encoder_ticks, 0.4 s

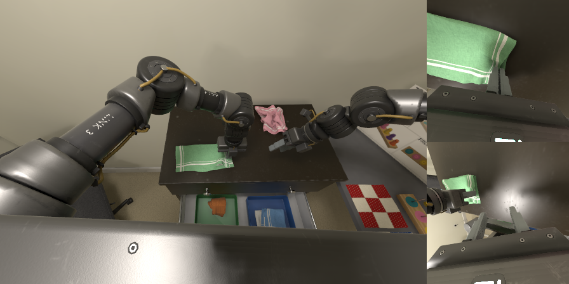R joints 97 53 -123 119 -36 1 -42, 451 -231 511, 8 49 -87, 23 -86 -46, 50. L joints 84 -14 -119 74 -65 2 5, 466 -51 410, 0 4 -100, 10 -99 -4, 2. Torso joints 931. Base. Camera 121 2 1050, 54 2 -84, 4 -100 0
3151,2653,649,3401,1640,2060,1570,50,3007,1889,699,2889,1311,2070,2108,2,931,0,0,2048

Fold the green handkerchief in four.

3151,2652,649,3400,1641,2061,1570,50,3036,1902,720,2924,1285,2085,2123,0,931,0,0,2048
